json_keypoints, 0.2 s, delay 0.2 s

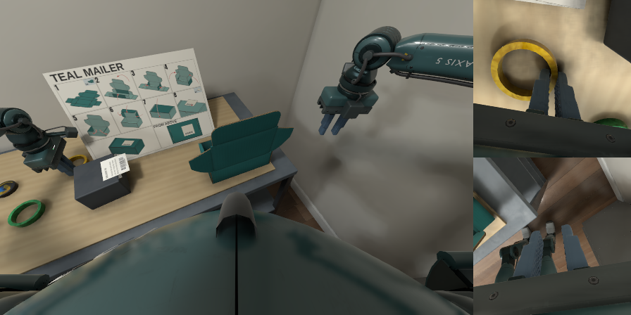R 473 -260 167, 1 1 -100, 1 -100 -1, 26. L 432 544 26, 0 0 -100, -95 -30 0, 9. Base. Head 0 52. Camera 104 0 512, 62 0 -79, 0 -100 0
{"right": {"points": [471.9, -261.4, 287.4, 473.4, -237.4, 167.7, 473.6, -283.1, 167.2]}, "left": {"points": [431.7, 543.8, 146.2, 417.8, 539.9, 26.2, 445.3, 548.6, 26.2]}, "base": [0.0, 0.0, 0.000], "head": [0.000, 0.906]}

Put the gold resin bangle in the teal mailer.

{"right": {"points": [471.9, -261.3, 287.4, 473.3, -237.4, 167.6, 473.6, -283.1, 167.2]}, "left": {"points": [431.2, 543.9, 149.6, 421.9, 541.4, 29.6, 441.0, 547.4, 29.6]}, "base": [0.1, -0.1, 0.000]}
